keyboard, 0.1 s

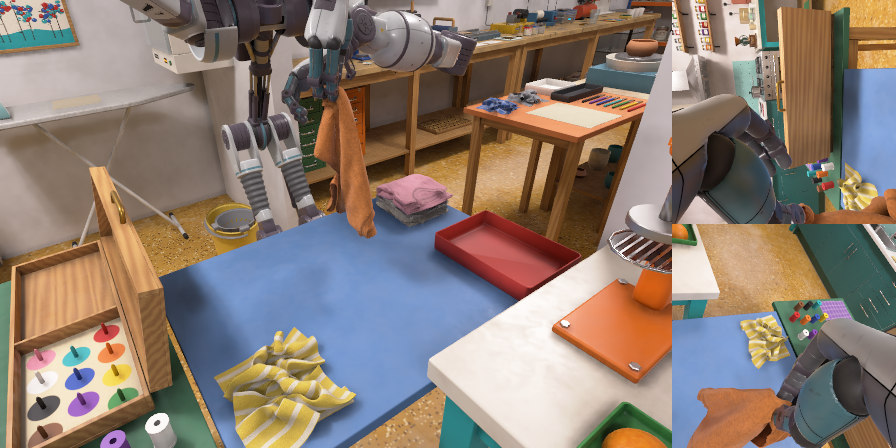R -14 178 784, -2 98 20, -29 18 -94, 0, tips 20 50 151, 25 71 154, 5 68 153. L -52 253 893, 13 55 -83, 99 2 17, 44, tips 22 -26 153, 30 -89 155, 6 -91 155. Base. Camera 585, -2 51 86, 100 5 0

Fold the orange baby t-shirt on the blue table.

L> d1 r2 s5 k1 e3 l1 x4 thumb 1 -4 -1 index 0 3 -1 middle 0 3 -1
